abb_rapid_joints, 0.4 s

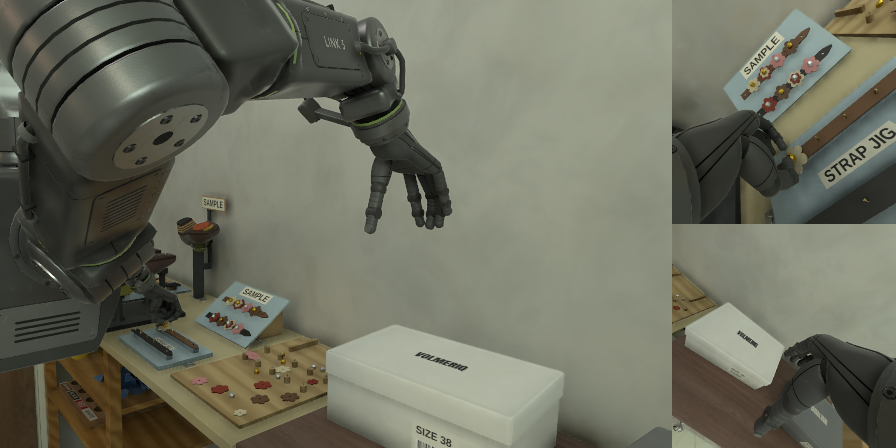R joints 36 121 -12 124 112 -64 26, 372 -371 419, 0 0 -100, 100 0 0, 81, tips 13 -10 103, 18 89 104, 3 90 105, -11 90 102, -24 88 86. L joints 86 82 -119 86 87 -19 7, 477 511 41, 0 0 -100, -100 2 0, 4, tips 15 -27 91, 16 -51 92, 6 -37 62, -9 -35 53, -18 -34 47. Torso joints 758. Base. Camera -104 -767 494, 68 72 -13, 73 -68 2
T_ROB_R: MoveAbsJ [36.4,121.2,-11.6,123.8,111.6,-63.9,25.7], vmax, fine, tool0;
T_ROB_R: g_MoveTo 80.6;
T_ROB_R: Set_thumb [12.5,-10.4,103.3];
T_ROB_R: Set_index [17.7,89.0,104.3];
T_ROB_R: Set_middle [3.3,89.6,105.3];
T_ROB_R: Set_ring [-10.5,89.9,102.2];
T_ROB_R: Set_little [-23.7,87.8,85.8];
T_ROB_L: MoveAbsJ [85.5,82.4,-119.2,86.3,86.8,-19.4,6.7], vmax, fine, tool0;
T_ROB_L: g_MoveTo 4.3;
T_ROB_L: Set_thumb [14.9,-26.9,90.6];
T_ROB_L: Set_index [15.6,-50.9,92.2];
T_ROB_L: Set_middle [5.6,-36.6,61.7];
T_ROB_L: Set_ring [-8.5,-34.8,53.3];
T_ROB_L: Set_little [-18.3,-34.1,46.8];
Set_torso [758.3];
Set_base [0.0,0.0,0.0];

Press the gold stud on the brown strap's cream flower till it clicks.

T_ROB_L: MoveAbsJ [85.5,82.5,-119.1,86.3,87.0,-19.5,6.6], vmax, fine, tool0;
T_ROB_L: g_MoveTo 0.5;
T_ROB_L: Set_thumb [14.9,-32.0,90.6];
T_ROB_L: Set_index [15.6,-44.9,92.2];
T_ROB_L: Set_middle [5.7,-36.6,62.2];
T_ROB_L: Set_ring [-8.5,-34.3,55.1];
T_ROB_L: Set_little [-17.4,-33.1,50.1];
Set_base [-0.1,0.2,0.0];
